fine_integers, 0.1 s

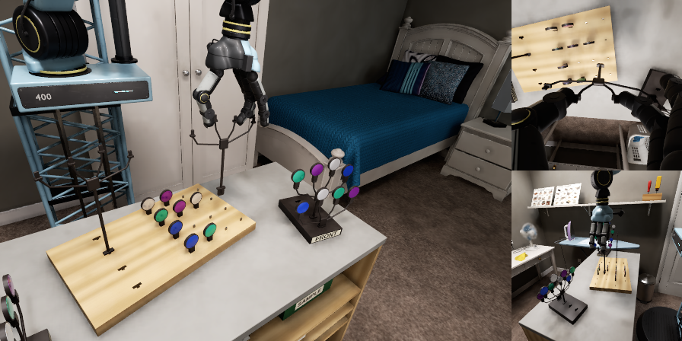R 545 304 320, 0 -9 -100, -4 100 -9, 62, tips 0 -44 176, 30 95 176, 0 41 178, -30 96 176. Base. Camera 1136 -12 573, -70 50 -51, 53 84 9
54505,30417,31983,699,-31325,1372,6175,0,-4383,17558,3034,9461,17600,0,4122,17772,-3034,9562,17612,0,0,0

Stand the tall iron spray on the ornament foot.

56326,35308,31762,152,-31316,1374,4727,0,-2138,17068,3034,9493,17597,0,728,16855,-3034,9522,17630,-6,1,2
